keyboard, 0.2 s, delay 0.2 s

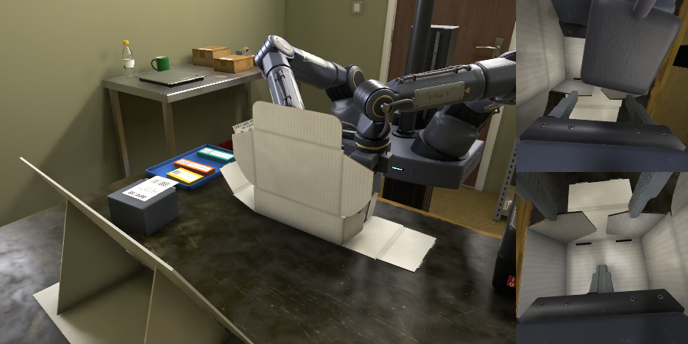R 181 496 831, 42 85 -33, -61 0 -79, 0. L 239 426 787, 5 100 7, 62 -8 78, 89. Base. Camera 515, 0 42 91, 100 1 0

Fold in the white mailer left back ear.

R> a2 r9 w1 L> a5 f1 s1 k2 j2 x6
